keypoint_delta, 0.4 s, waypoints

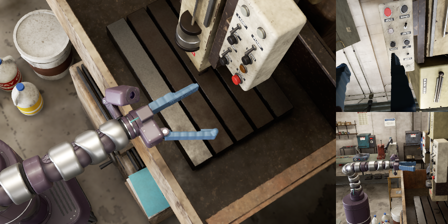R 136 1198 457, 86 -1 52, -52 1 86, 116. Camera 2820, 5 95 31, 100 -5 0

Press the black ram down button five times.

done
